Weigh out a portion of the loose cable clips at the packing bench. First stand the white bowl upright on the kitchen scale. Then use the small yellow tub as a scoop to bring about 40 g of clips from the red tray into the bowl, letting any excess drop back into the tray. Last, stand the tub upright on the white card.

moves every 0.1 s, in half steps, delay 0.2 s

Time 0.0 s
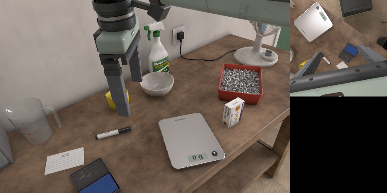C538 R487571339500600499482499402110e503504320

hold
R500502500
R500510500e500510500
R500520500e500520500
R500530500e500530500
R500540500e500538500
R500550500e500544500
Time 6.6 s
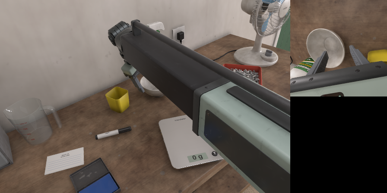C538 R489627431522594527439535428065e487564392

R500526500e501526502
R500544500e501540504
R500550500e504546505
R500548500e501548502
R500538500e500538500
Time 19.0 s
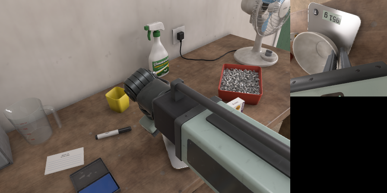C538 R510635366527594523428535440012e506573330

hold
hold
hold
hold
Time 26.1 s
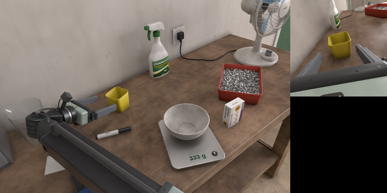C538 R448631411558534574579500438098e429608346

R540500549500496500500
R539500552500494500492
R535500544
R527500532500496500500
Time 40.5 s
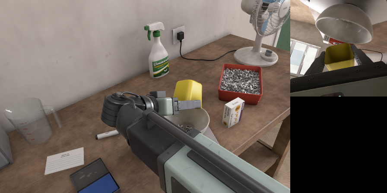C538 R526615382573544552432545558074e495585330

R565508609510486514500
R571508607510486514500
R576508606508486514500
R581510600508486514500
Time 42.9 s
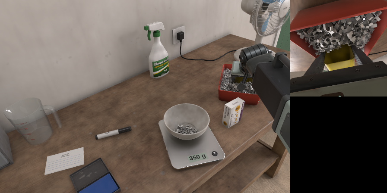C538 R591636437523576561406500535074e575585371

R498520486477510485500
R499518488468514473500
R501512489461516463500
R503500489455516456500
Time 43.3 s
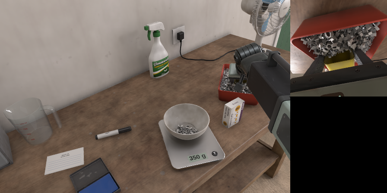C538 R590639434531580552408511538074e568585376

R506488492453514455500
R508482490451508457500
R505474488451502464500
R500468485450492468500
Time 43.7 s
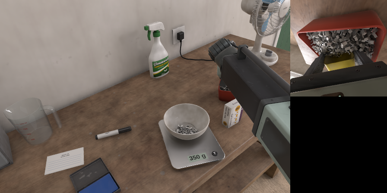C538 R589637432555578531419542540074e556585388

R494464485448482470500
R492464488450474474500
R493462489452468476500
R495464497454464477500
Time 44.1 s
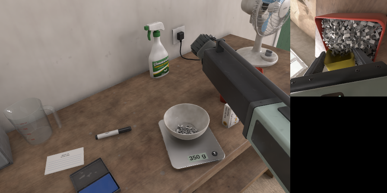C538 R589631429573568507432573511074e544586401

R492466502455462479500
R494464508457464479500
R497458511460468476500
R502454514464474475500
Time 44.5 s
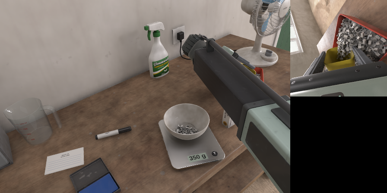C538 R588624429582558506447579468074e538585401

R502456514470482475500
R502462514478488481500
R501472510484490486500
R502484506492494492500
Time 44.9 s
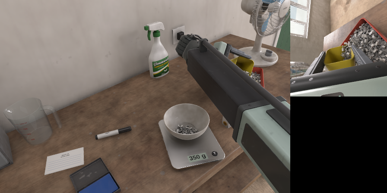C538 R588617431588546508465575444074e535585402

hold
hold
hold
hold
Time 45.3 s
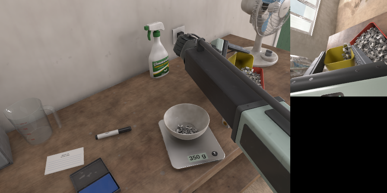C538 R588613433591541509473573437074e533585403

hold
hold
hold
hold
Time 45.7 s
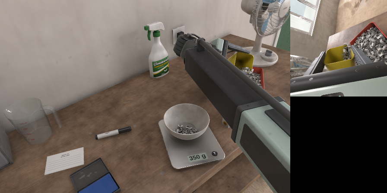C538 R588613433591541509473573437074e533585403

hold
hold
hold
hold
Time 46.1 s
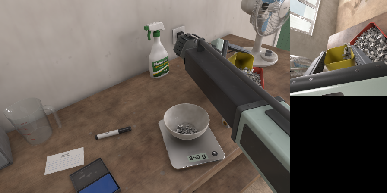C538 R588613433591541509473573437074e533585403

R498496501491496498500
R495494504482492496500
R493490506473490493500
R491488506469488492500
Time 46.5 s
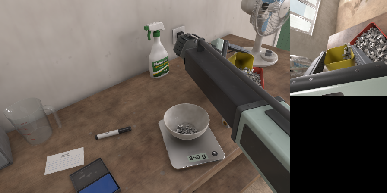C538 R588613433591540509475570434074e533585403

R491484506466486490500
R491482506466486489500
R493482506468488490500
R493484506475490490500
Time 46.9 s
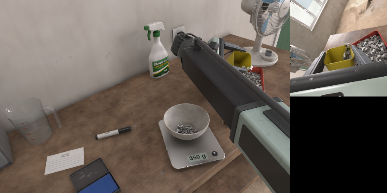C538 R586610434593537508486554417074e530585405

R495486504481492491500
R496488501486494493500
R498492501493496496500
hold
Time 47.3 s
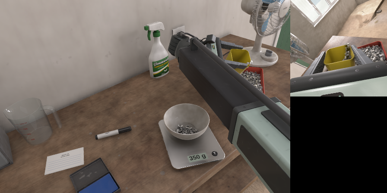C538 R585607435594532508495539408074e528585406

hold
hold
hold
hold
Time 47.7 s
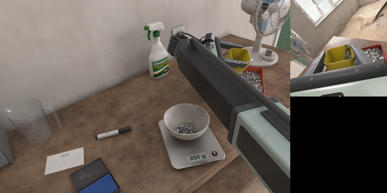C538 R585606435595531509496538407074e528585405

hold
hold
hold
hold
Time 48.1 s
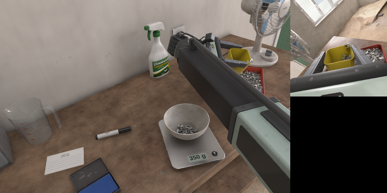C538 R585606435595531509496538407074e528585405

R479492485508496498500
R459482470515494494500
R440470456522492490500
R435464451524490489500
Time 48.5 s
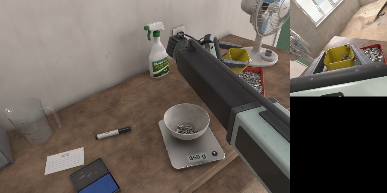C538 R581605432595529513499543410074e524585400

R425470444518488491500
R417482440511484495500
R412494437506482498500
R412498435502480501500
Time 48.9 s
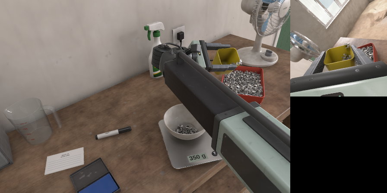C538 R568600422595521523509554416074e515585386

R409500433502480501500
R409500433502480501500
R409502433502480501500
R409502433502480501500
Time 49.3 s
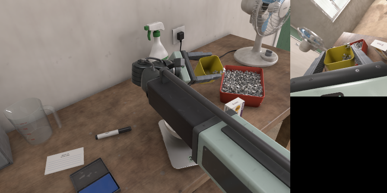C538 R549599409590520538521556420074e502585364

R410502435503480503500
R410504435508482508500
R420510441524488520500
R435516451537498536500
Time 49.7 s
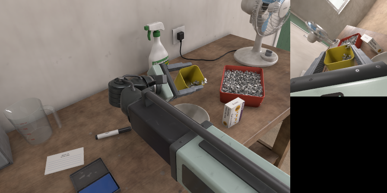C538 R528600393582521553532560427074e488585338

R466528468539510543500
R493538481536518548500
R509540487536522548500
R513536486537522546500
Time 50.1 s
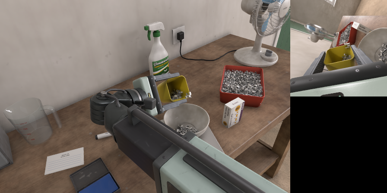C538 R519605385578528556509584446074e484585329

R513530486539522543500
R513524486541524543500
R512518484542524540500
R510514483543524538500
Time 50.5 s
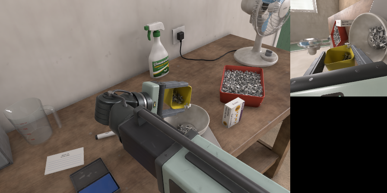C538 R522610383576537554477592469074e487585329

R508510483543524538500
R506508484543524536500
R506508484543526536500
R504508484542524534500
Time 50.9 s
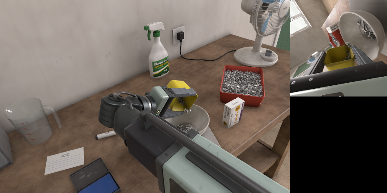C538 R524613379575541553447584509074e491585325

R501508487538522531500
R499506490530520527500
R498504494522514521500
R498502494516510514500
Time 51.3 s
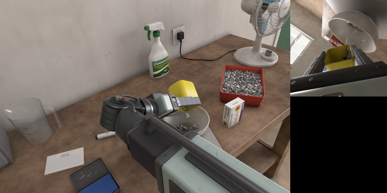C538 R524614376574543552434564540074e492585323

hold
R500502500504502501500
hold
R500500500
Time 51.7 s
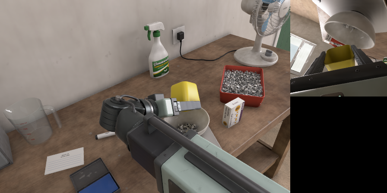C538 R524615375573544552432557547074e492585323

hold
R500498500
hold
hold
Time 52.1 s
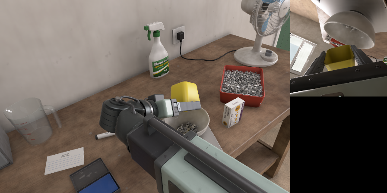C538 R524615375573544552433556548074e492586323

R500494500e500494500
R500482500e500482500
R500470500e500470500
R500466500e500466500
R500474500e500472500
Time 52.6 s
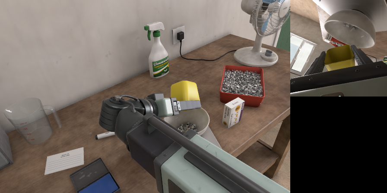C538 R524613375573544552433556548074e492584323

hold
hold
R500500500
hold
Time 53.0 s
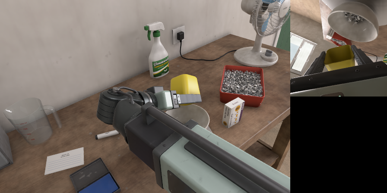C538 R524608375573544552433556548074e492579323

hold
R508502521501498504500
R519506547504496507500
R533510574506494513500
R541514590508492514500
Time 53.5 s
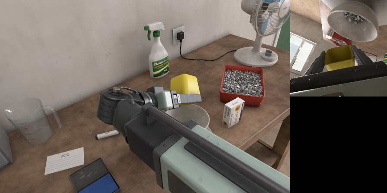C538 R524608377573544552432556548074e492579323

R551516602509490518500
R558518608510490520500
R569516608508490521500
R574518604506490521500
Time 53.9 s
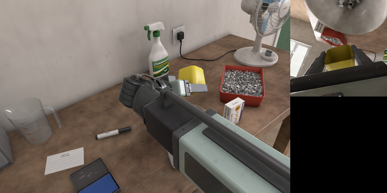C538 R533612395566548558425546547074e503579336

R578518597506490523500
R583516591506490523500
R592516587506490523500
R596518580504492524500
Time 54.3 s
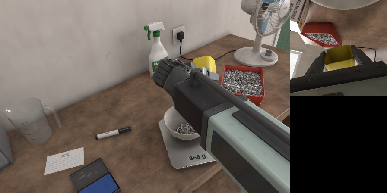C538 R550616419553555565415530544074e527579355

R602518570502492524500
R604516561502492522500
R604516548500494523500
R599514537499494521500
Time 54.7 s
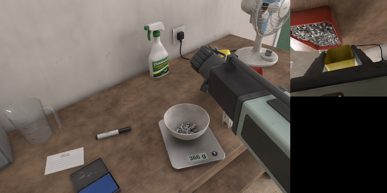C538 R567620434541561568410516540074e546579364

R588512528500496516500
R571514516497498513500
R537530498487498512500
R508544483476500511500
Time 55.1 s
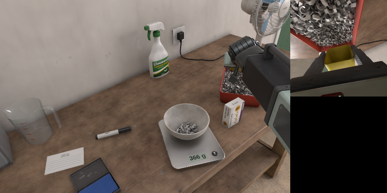C538 R588623442529566569407503536074e570579371

R491542475475500509500
R488536472479500508500
R490528470483500507500
R490522470485500506500
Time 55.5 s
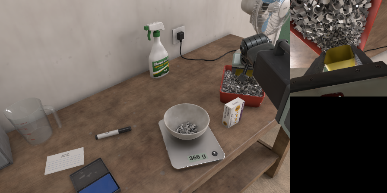C538 R591631439522577559406500535074e576579375

R488518472485500506500
R491518474485500504500
R492518477486502502500
R493518481484504496500
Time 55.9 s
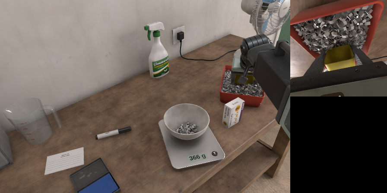C538 R590635434519583552406500535074e576579374

R496514485477508485500
R497508490470510475500
R498502492465512464500
R500490492459514457500
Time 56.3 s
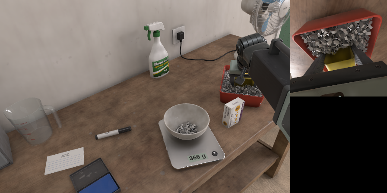C538 R588638430526588539408511538074e570579381

R501478489455508456500
R501470489450500462500
R499468490448486470500
R497468490450476474500
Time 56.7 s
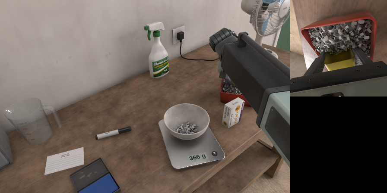C538 R588635428553584512419547535074e554579397

R495468491452464478500
R495468495455458481500
R494468500458456482500
R493468504458454484500
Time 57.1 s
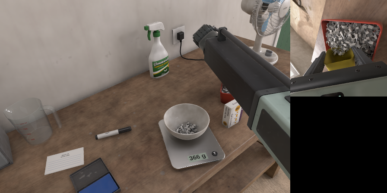C538 R588629426567574497426567498074e546579404

R494462508459454480500
R495456512462456475500
R496446518465456470500
R498442521466456468500
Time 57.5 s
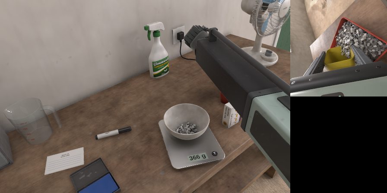C538 R587623427575566499439569460074e541579403

R498448521461460471500
R495460518456466477500
R494468516457474480500
R495472512464480483500
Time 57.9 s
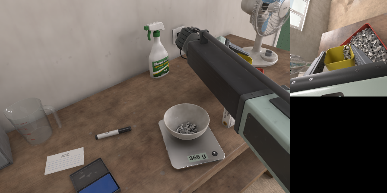C538 R586612431587549509474560424074e533579402

R496478509474486486500
R498482507480490489500
R499490504490494494500
hold
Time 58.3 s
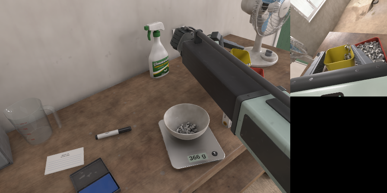C538 R585607434590542510490543410074e531579403

hold
hold
hold
hold
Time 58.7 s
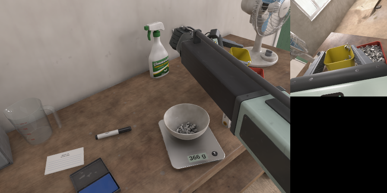C538 R585606434591540511493539408074e530579403

R479492485505498496500
R459482470512496492500
R441470458518494489500
R437468453517492487500
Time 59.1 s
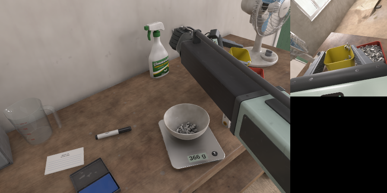C538 R582605432591539513495542409074e526579398

R428476447512490491500
R420486441509488495500
R415494438506486498500
R412498437502484499500
